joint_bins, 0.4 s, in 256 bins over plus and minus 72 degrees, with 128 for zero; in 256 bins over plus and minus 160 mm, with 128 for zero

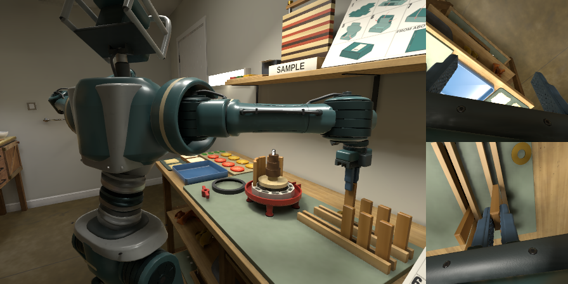R joints 90 74 -97 76 -89 83 -59, 454 -531 169, 0 -1 -100, 88 -48 1, 11. L joints 145 84 -116 124 -68 110 -137, 302 359 353, 0 0 -100, 0 100 0, 110. Torso joints 489. Base. Camera -351 -561 461, 80 56 -20, 57 -82 -2

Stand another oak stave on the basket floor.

139 116 128 136 130 138 150 0 128 128 128 128 128 128 128 255 129 128 128 128
